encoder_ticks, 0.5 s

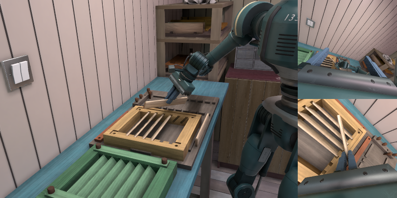R joints 29 39 -48 128 14 -106 32, 429 -210 123, 53 -24 -82, 23 -88 41, 8. L joints 82 44 -8 143 -89 84 67, 284 101 574, 60 -78 -18, -70 -62 35, 110. Torso joints 485. Base. Camera 713 720 529, -19 -90 -38, -97 22 -4
2380,2488,1498,3508,2207,837,2416,8,2985,2543,1953,3673,1038,3007,2808,110,485,0,0,2048

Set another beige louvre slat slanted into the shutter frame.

2468,2366,1335,3452,2119,832,2286,0,2984,2543,1954,3673,1039,3006,2807,110,485,0,0,2048
